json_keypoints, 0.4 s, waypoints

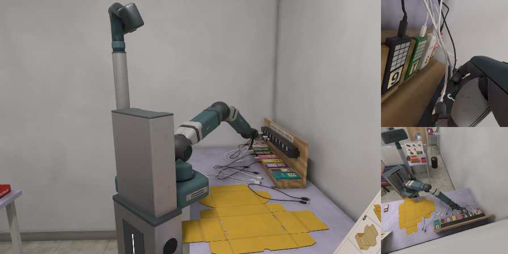R 913 115 149, 82 -46 -34, 49 87 0, 11, tips 17 28 107, 17 65 108, 6 43 74. Base. Camera -574 -739 580, 68 71 -20, 72 -70 -3
{"arm": {"points": [814.0, 169.7, 189.5, 905.0, 101.3, 148.5, 920.1, 128.4, 148.5], "thumb": [17.3, 28.1, 106.6], "index": [17.4, 65.1, 108.0], "middle": [6.4, 43.3, 73.6]}, "base": [0.0, 0.0, 0.000]}

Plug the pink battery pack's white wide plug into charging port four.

{"arm": {"points": [814.1, 169.3, 189.6, 907.3, 105.2, 148.4, 917.9, 124.2, 148.4], "thumb": [17.5, 33.0, 106.6], "index": [18.1, 56.2, 108.1], "middle": [6.4, 43.4, 73.8]}, "base": [0.1, 0.0, -0.001]}
